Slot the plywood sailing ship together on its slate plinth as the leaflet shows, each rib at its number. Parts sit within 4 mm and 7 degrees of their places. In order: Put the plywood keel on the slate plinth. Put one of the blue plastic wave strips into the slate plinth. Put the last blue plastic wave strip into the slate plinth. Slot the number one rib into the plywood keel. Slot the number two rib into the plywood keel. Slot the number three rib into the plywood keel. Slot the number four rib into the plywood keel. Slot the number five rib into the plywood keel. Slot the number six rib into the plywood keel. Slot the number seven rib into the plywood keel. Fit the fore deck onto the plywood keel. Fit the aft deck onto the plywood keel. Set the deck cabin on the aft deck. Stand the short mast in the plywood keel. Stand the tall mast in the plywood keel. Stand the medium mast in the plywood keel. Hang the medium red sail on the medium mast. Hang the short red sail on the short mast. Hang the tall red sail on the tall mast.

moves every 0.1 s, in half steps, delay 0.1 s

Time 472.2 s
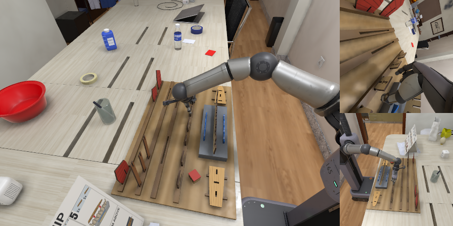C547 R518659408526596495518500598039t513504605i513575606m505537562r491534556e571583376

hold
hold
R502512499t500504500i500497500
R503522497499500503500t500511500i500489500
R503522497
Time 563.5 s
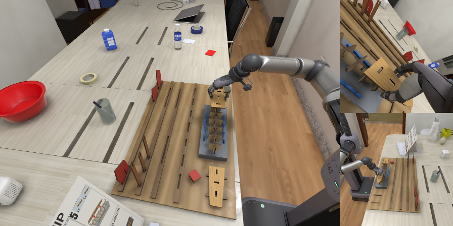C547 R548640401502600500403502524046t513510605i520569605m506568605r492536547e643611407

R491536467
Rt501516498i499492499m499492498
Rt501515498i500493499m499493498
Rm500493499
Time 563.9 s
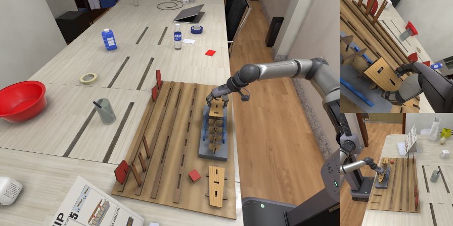C547 R547646396502600500403502524046t513510604i520569605m505568605r492536547e641609407

Rt501514499m500494499
hold
R500502500500498500500i499493500m500493499
R500506500500496500500t501516498
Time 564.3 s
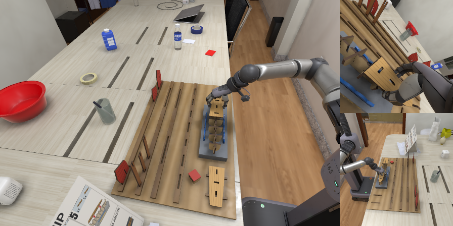C547 R547646396502600500403502524047t513510605i520569605m505569605r492536547e641609407

R500510500503494501500t501517498i499492500m500492499
R500510500t501518497i499491499m500491498
R500510500
hold
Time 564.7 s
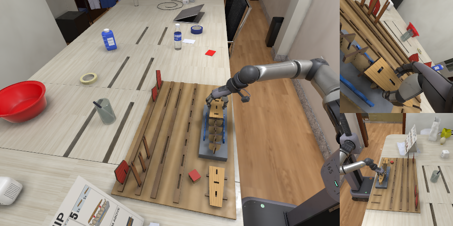C547 R547648396501600501402501522046t513510605i520569605m506568605r492536547e642610407

hold
Rt501517498i500492500m499492499
Rt501516498i500493500m499493499
Rt501515498
hold
R501502497t501516498i499492499
R504504498500502500500
R506504498
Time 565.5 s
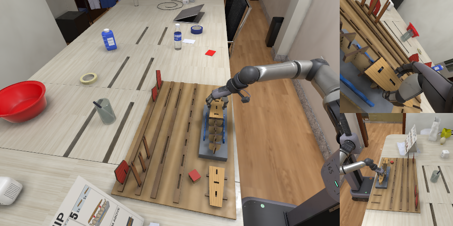C547 R547648396501600501402501521046t513510604i520569605m505568605r492536547e642610407

R507504497
R507504497
R507504497
hold
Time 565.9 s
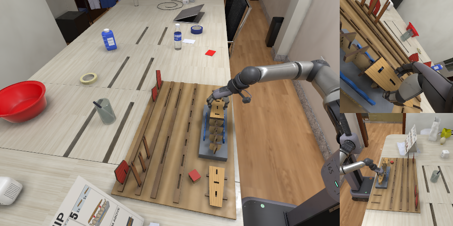C547 R548648396501600501402501522046t513510604i520570605m505569605r492536547e643611407

hold
hold
hold
R500500500
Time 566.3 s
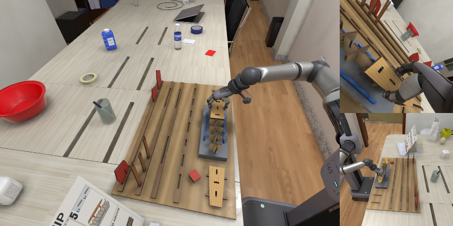C547 R548649396501600501402501522046t513511604i520570605m505569605r492536547e644612407

R496498500
R494500500498500501500
R496502500t500516498m500491498
hold
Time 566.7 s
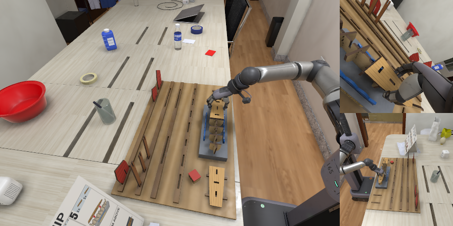C547 R548649396501600500402501522046t513510604i520570605m505569605r492536547e643611407

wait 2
Rt499512499i500493500m500494499
R499498498t500504500i500498500m500498500
Rt500499500i500501500m500501500
Rt500498500i500503500m500502500
Rt500497500i500504500m500503500
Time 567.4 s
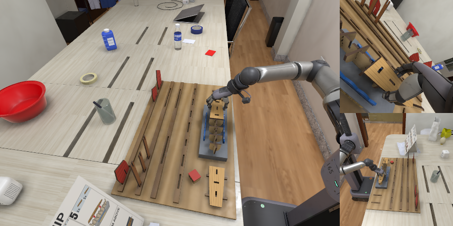C547 R547649396501600500402501522049t513508605i520571605m505570605r492536547e643611407

Rt500496500i500504500m500504500
Rt500491500i500507500m500509500r500499504
Rr500498505
Rt500495500m500505500r500498507
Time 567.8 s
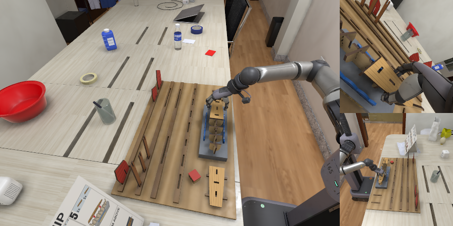C547 R547649396501600500402501522062t513502605i520577605m505576605r492535549e643611407

hold
R499492492t500492499i500508500m500508500r500500503
R494482476r500500502
R492470454
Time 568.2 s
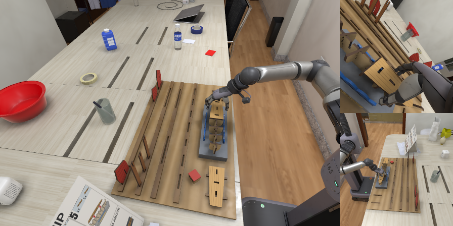C547 R547648396501600500402501522076t513495604i520584606m505583606r492534554e643611407

R487460427502498499500
R482456399
R480456374500496500500
R478464358500496500500
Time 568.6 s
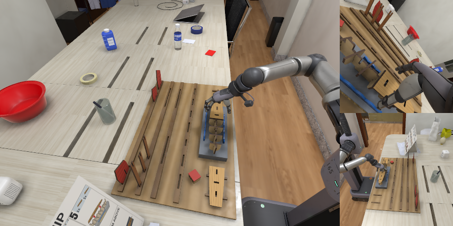C547 R545642384501600501402501521081t513491604i520586605m505587605r492534555e638605408

R480476348500494500500
R480490344
R481504341498494501500
R482520343
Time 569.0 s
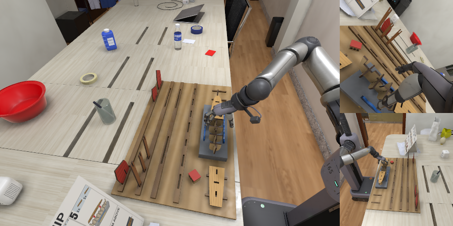C547 R542638360501600501402500519081t513491604i520586605m505587605r492534555e622587408

R481534345498494501500
R482554354
R484576364498494501500e352490404
R488594382e365522409
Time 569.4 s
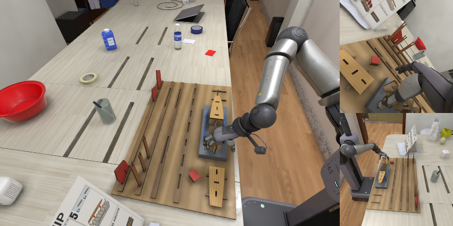C547 R539645335501600501401501516081t513491604i520586605m505587605r492534555e598572395

R490602404498496501500e384546420
R492598430498496501500
R495584452
R498562470
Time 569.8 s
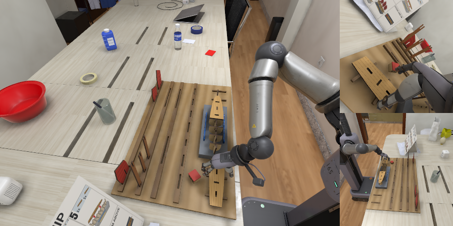C547 R537661320501600501401501514081t513491604i520586605m505587605r492534555e578577382

hold
R500514494
hold
hold
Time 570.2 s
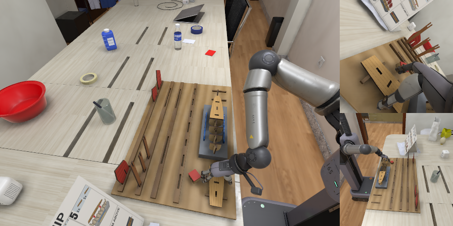C547 R537667318501600500401500514081t513491604i520586605m505587605r492534555e572582378

hold
R502510499t500511501i500493500m500492500
R501520497501500502500t500515501i500489500m500488500
R501520497i500490500m500488500
Rt500510500i500491500m500488500
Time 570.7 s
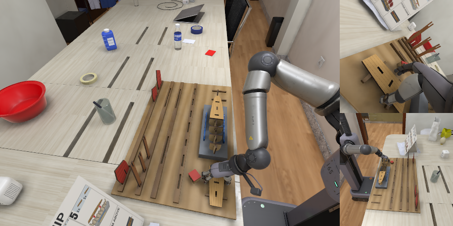C547 R537669318500600500401500513063t513503605i520577606m505578605r492534555e572583377

Rt500502500i500499500m500498500
Rt500509500i500495500m500495500r500500498
Rt500517498i500493499m500493498
Rt501520497i499490499m500490498r500500497
Rm500490498
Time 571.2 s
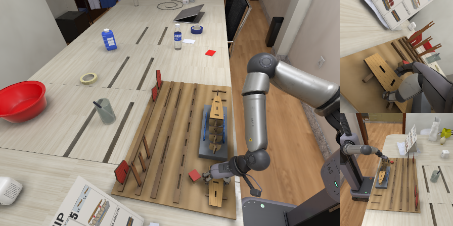C547 R537670318500600500401500513050t513509605i520572606m505572605r492534554e571584377

Rt501520496i499489499m500488498r500500498
Rr500500498
Rt501519497r500500498
Rt501518498i500491500m500490499r500500498
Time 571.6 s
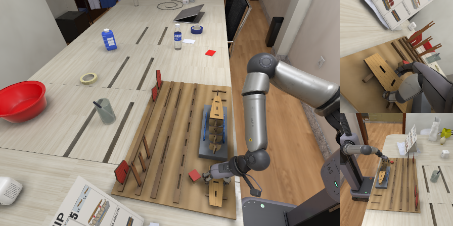C547 R537670318500600500401500513049t513509604i520571605m505571605r492534551e571584377

Rt501516498i500492500m500491499r500500498
R500490500t500513499i500494500m500493499r500501498
R500472500t500511499i500495500m500494499r500501498
R499444498
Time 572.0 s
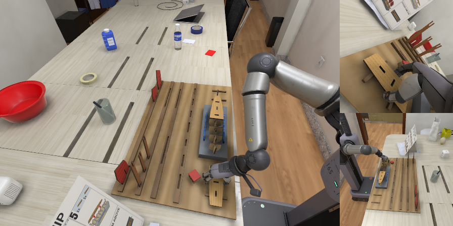C547 R537669318500600501401500514050t513509604i520571605m505571605r492534549e571584377

R501416497t501514499m500493499r500501499
R502392499t501516499i499493500m500492499
R503374501t501517498m499491499r500501499e553434523
R505374511t501518498i499492500r500501499
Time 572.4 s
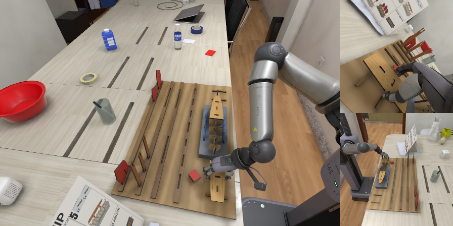C547 R536656318500600500401500514050t513509605i520571606m506571605r492535547e576576379

R504386526t502519497i499491499m499490498
R507414549t502520497i499490499m500489498
R509444574
R512474601501500502500i500491499m500490498
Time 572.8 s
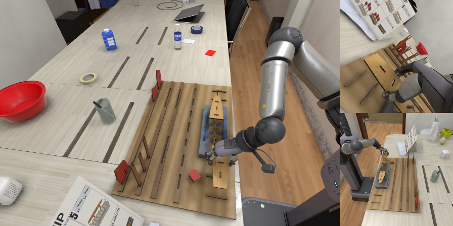C547 R537638323500600501401499513049t514509605i520571605m505571605r492536547e586568385

R515496624t500518497
R516512636t500517498i500492500m500491499e621574593
R517520640t500516498i499493500m500492499
R517522629t500515498
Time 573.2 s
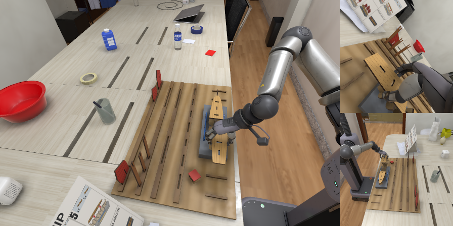C547 R539637343499600500401498513049t513509605i520571605m505571605r492536547e603574399

R513520609
R510520580
R507520553t500516498
R504516531
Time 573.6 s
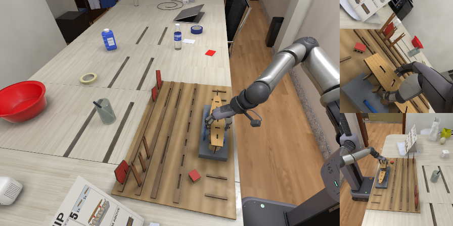C547 R541641361498600500401498513050t513509604i519571605m505571605r492536547e620587407

hold
R500504504
hold
hold
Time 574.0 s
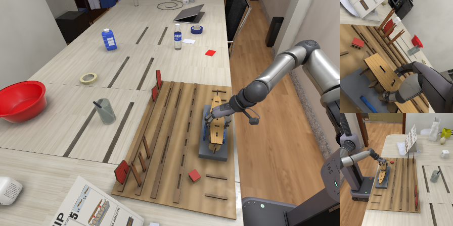C547 R541643364499600501401499513049t513509604i519571605m505571605r492536547e624590408

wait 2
R498502496
R496506495502500499500
R497510497
R497510497
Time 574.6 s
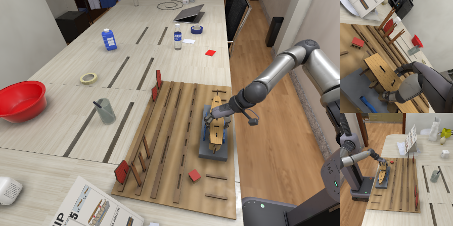C547 R541643364499600501401499513049t513509604i519571605m505571605r492536547e623590408

R499508498
hold
hold
hold
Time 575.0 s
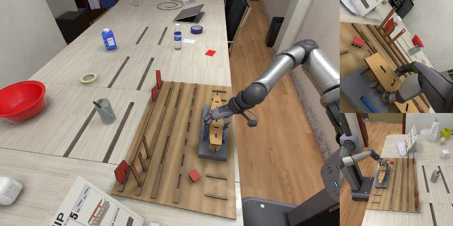C547 R541645364499600501401499513050t513509604i519571605m505571605r492536547e622590408

hold
R504500498
R506498498499502498500
R507498497
R507498497
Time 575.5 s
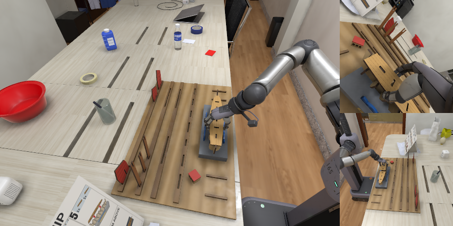C547 R541645364499600501401499514050t513509604i519571605m505571605r492536547e622590408

hold
R506500498
hold
hold
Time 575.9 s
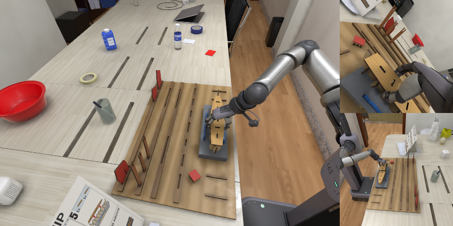C547 R542645364500600501401500514050t513509604i519571605m505571605r492536547e623590408

Rt500518498i500491499m500490498
hold
hold
R501500497t500516498i500492500m500491498
R497502497503498501500
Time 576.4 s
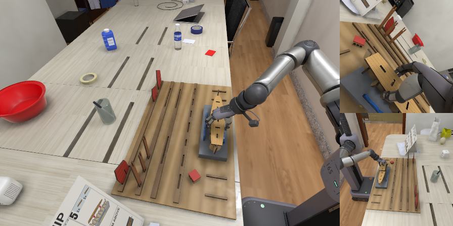C547 R542645364500600501401500515049t513509605i520571605m505571605r492536547e623591408

R493506499t500515498
R493508499
R495512498t500516498
R497512499
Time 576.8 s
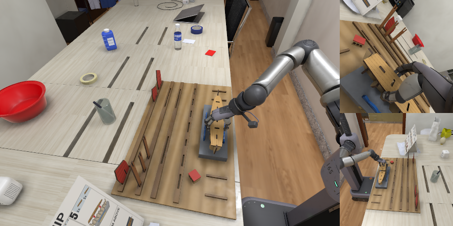C547 R541646364499600502401499514049t513509604i520571605m505571605r492536547e622590408

R499512498
R500508500
hold
hold
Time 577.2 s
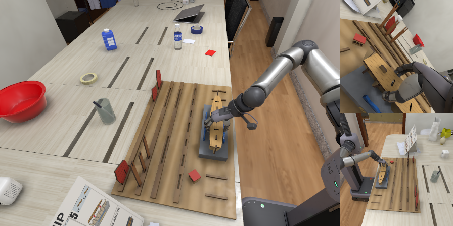C547 R541648364499600502401499514049t513509604i520571605m505571605r492536547e622590408

hold
R499500498
R499500498500502500500
R499500498500504500500
R499500498500506500500
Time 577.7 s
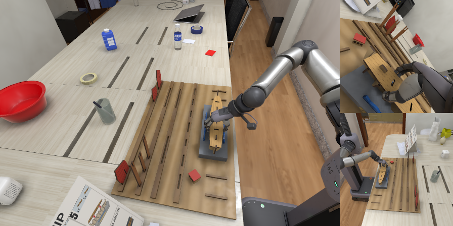C547 R541648364499600502401499514049t513509604i520571605m505571605r492536547e622590408

R501500497500506500500
R501500497500506500500
R502500499500506500500
R502500499500506500500
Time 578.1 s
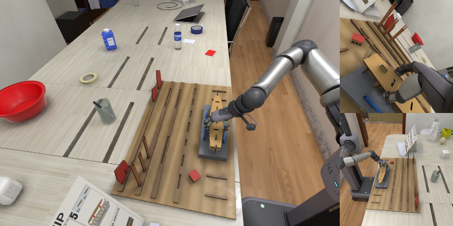C547 R541648364499600502401499517049t512509604i520571605m505571605r492536547e621590408

hold
Rt502516499
hold
hold
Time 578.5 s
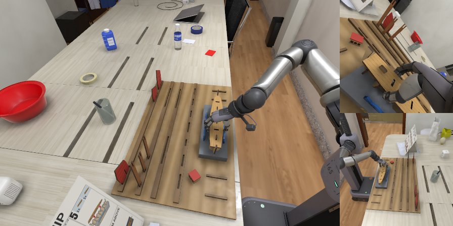C547 R541648364499600502402499519050t512509605i520571605m505571605r492536547e621590408

R499500498500498500500t503519497i499492499m499490498
R497500499500492500500t503521496i499491499m499489498
R497502499500490500500
R497502499500492500500t503520497
R497504499t502518498i499492500m500491499
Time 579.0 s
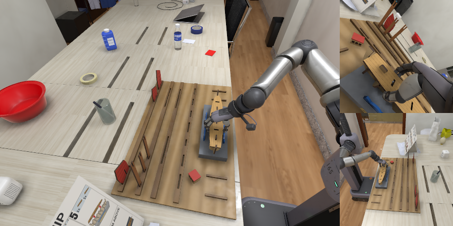C547 R541649364499600502401499516049t513509604i520571605m505571605r492536547e621590408

Rt501515499i499493500m500492499
Rt501513499i499494500m500493499
Rt501512499i499495500m500493499
Rt501514499i500494500m500492499
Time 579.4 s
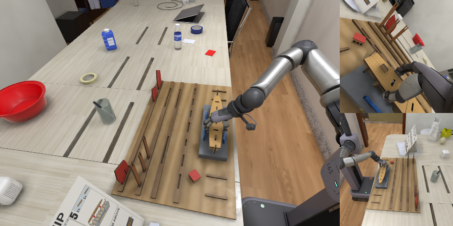C547 R541649364499600502401499514050t514509605i520571606m505571605r492536547e621590408

Rt501517498i500492500m500491499
Rt501514499i500493500m500492499
R502498499t500505500i500498500m500497500
Rt500499500i500501500m500501500
Rt500498500i499503500m500502500
R499498498t500497500i499504500m500504500
Rt500496500i500504500m500504500
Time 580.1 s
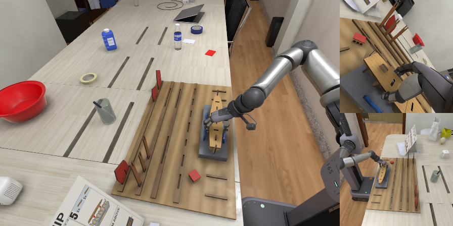C547 R541649364499600502401499514054t514507605i520573606m505573605r492536547e622590408

Rt500491500i500508500m500508500r500499503
Rt499492500i501506500m500506500r500498505
Rr500498506
R498494490t499504500i500497500m500495500r500499506
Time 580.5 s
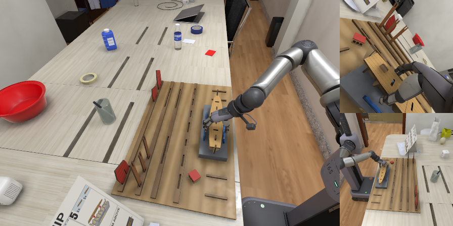C547 R541649364499600502401499514070t513498605i520581606m505580605r492535550e621590408

R496482476t499504500m500495500
R488470451i500496500m500495500
R480460422t500503500i500497500r500500501
R473464403500498500500t500502500i500500499
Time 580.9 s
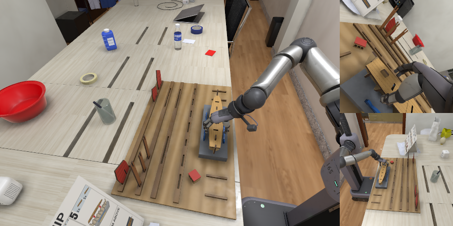C547 R540646360499600502401499514062t512502605i520577606m505575605r492534555e619588407

R468478398499494498500t500508500i500497500m500495499r500500499e403442454
R466496402497484499500t500499500i500501500m500499500r500500501
R465512411497470499500t500507500i500495501m500496500r500500499
R463528416498454501500t500498500i500499500m500502501r500500501
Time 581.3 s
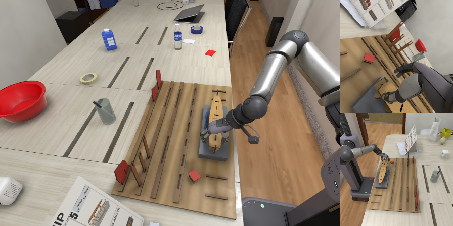C547 R535643344500600501400500509056t512505605i520576605m505573605r492534555e603577400

R457544418498442501500m500502500
R452556420498436501500
R446562427497434499500
R444562439499438498500
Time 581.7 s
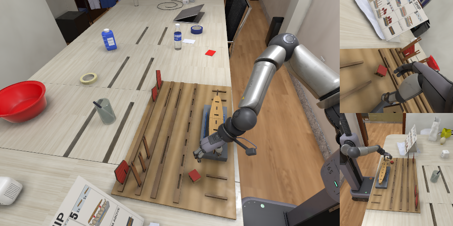C547 R528650331500600500402500478057t512505605i520574605m505574605r492534556e592577394

R445556456500446500500
R452546472498458501500
R460536486499472503500
R472526494
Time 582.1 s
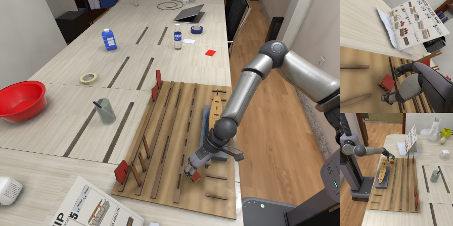C547 R519659324501600500413501451057t512505605i520574605m505574605r492534556e582579387

hold
hold
hold
R500500500500500500500
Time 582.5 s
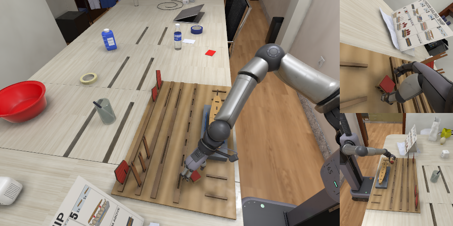C547 R516662323500600500415500447057t512505605i520574605m505574605r492534556e579581385

hold
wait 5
R504498498
hold
hold
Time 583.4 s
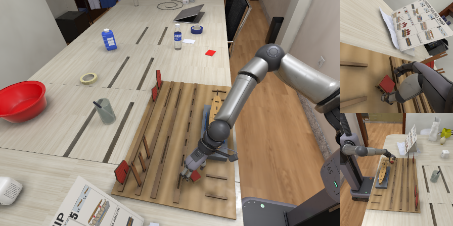C547 R516662324500600500415500447057t512505605i520574605m505574605r492534556e579581385

hold
hold
R499512498t500505500i500493500m500492500
R497526499t500510500i500488500m500488500
R499536498502500499500i500489500m500488500
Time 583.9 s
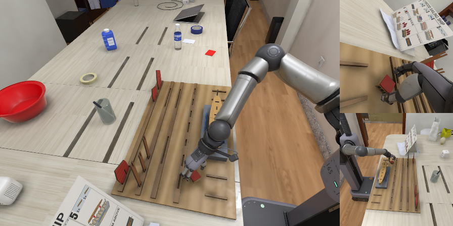C547 R517662324500600500415500447055t512505605i520573605m505573605r492534556e579581385

R499534498t500509500i500490500
R501522497t500508500m500495500
Rt500501500i500498500m500498500
Rt501507498i500495499m500494499r500500498
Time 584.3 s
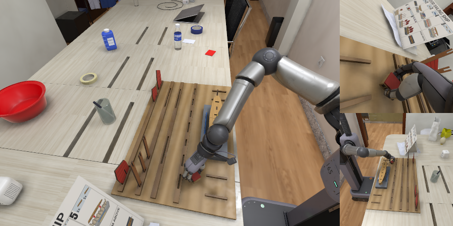C547 R516668324501600500415501447031t512516605i520560606m505561605r492534556e577584384

Rt501513497i499492498m500492498
R499500498t501516496i499491498m500491498r500500497
hold
Rt501517496i499490498m500491497r500500498
Rt501516496i499491498r500500498
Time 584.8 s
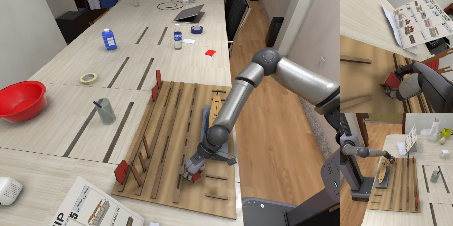C547 R516668324500600500415501447027t513518604i520557605m506558605r492534552e577585384

Rt501515496i499492498m499492497r500500498
Rt501512497i499493498m499493498r500500498
R501488497t501510498i500495499m499495499r500500498
R501468497m500495499r500500498e509488505
R505442502r500501498
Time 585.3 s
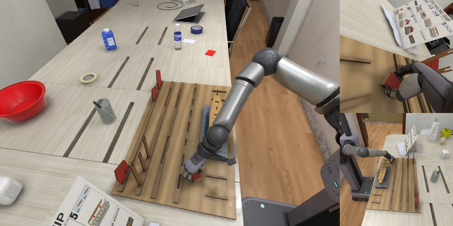C547 R516667324501600500415501447028t513517604i520557605m505557605r492534550e577584384

R510418513i499495499
R516412522500502500500t500509498r500501499
R519422525500508500500r500501499
R520440526500518500500t500508499
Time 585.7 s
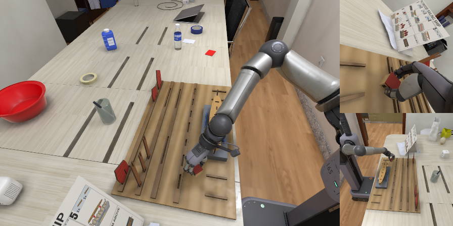C547 R518655326500600500415500448028t513517604i520557605m505558605r492535548e582579387

R520452526500530500500t501510498r500501499
R521456530500542500500t501511498
R524456538502556499500
R529456544502564499500
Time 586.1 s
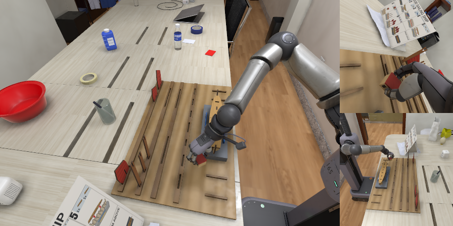C547 R521647331500600500407500463028t513517604i520557605m505557605r492536547e588574390

R531456548500568500500t501510498e539482516
R531460548500566500500e537486515
R529466544500558500500e531488511
R530472540502546499500e531490511
